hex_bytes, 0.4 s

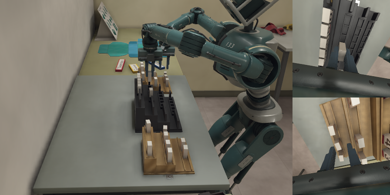R 112 642 1677, 0 100 -1, -100 0 -1, 30. L 26 560 1368, 0 100 0, 100 0 5, 15. Base. Camera 758, 1 45 89, 100 -2 0

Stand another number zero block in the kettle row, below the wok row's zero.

5497578FD800800800BADACC8328C0800800800FFF800800800
